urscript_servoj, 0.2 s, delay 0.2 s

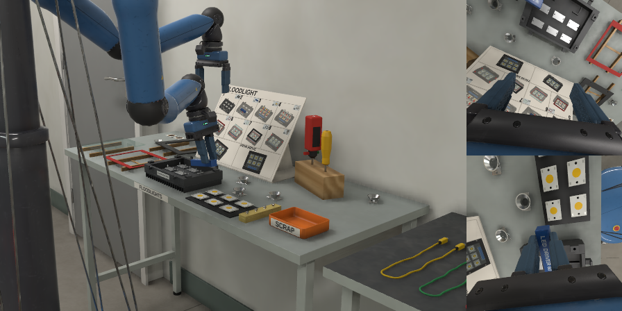R joints -20 2 96 -13 -97 -58, 451 -138 108, 9 -21 -97, -96 23 -14, 22. L joints -24 45 64 0 -109 24, 624 -22 292, 0 0 -100, 0 100 0, 94. Torso joints 816. Base. Camera -870 -1159 557, 79 56 -26, 58 -82 0
servoj([-0.3429, 0.0399, 1.6675, -0.2323, -1.6863, -1.0076]) # right
rq_move(197) # right
servoj([-0.4112, 0.7791, 1.1213, -0.0005, -1.9008, 0.4110]) # left
rq_move(0) # left
set_torso([0.816])
set_base([0.000, 0.000, 0.0000])

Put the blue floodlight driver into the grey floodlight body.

servoj([-0.5925, 0.1291, 1.5590, -0.2213, -1.7182, -0.7570]) # right
rq_move(225) # right
